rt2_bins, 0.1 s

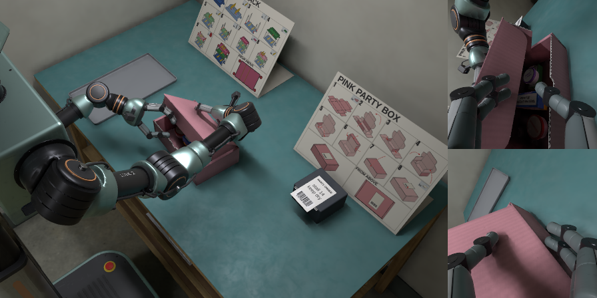R 622 41 100, 3 79 -62, 60 -51 -62, 68, tips 0 -43 146, 12 43 147, -12 40 147. L 473 57 132, 54 -76 -36, -62 -7 -78, 35, tips 0 27 146, 12 -26 147, -12 -24 147. Base. Camera -4 -785 1231, 40 47 -79, 77 -64 0

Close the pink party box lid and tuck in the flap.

0 127 128 127 126 123 130 126 128 128 128 128 128 128 128 128 128 126 128 124 128 131 128 179 128 128 128 128 128 128 128 128 128 128 128 128
